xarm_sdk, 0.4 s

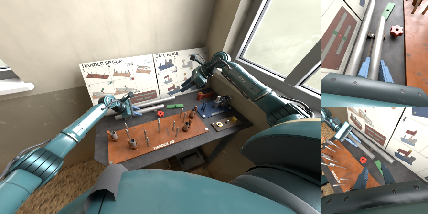R 533 -318 179, 38 52 -77, 81 -58 1, 38. L 587 -67 23, 16 -65 -74, -98 1 -22, 27. Base. Head -20 45. Camera 106 -28 528, 67 -25 -70, -35 -94 0
right.set_servo_cartesian([533.0, -318.4, 178.9, 179.5, -39.9, 54.9])
right.set_gripper_position(293)
left.set_servo_cartesian([586.6, -67.5, 22.6, -163.5, -39.4, -101.0])
left.set_gripper_position(206)
base.move(0.0, 0.0, 0.0)
head.move(-20.5, 44.7)

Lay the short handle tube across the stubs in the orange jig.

right.set_servo_cartesian([532.9, -318.4, 178.9, 179.5, -40.0, 54.9])
left.set_servo_cartesian([584.1, -68.7, 34.6, -163.5, -39.4, -101.0])
left.set_gripper_position(2)
base.move(-0.2, 0.0, 0.0)
head.move(-20.4, 44.7)
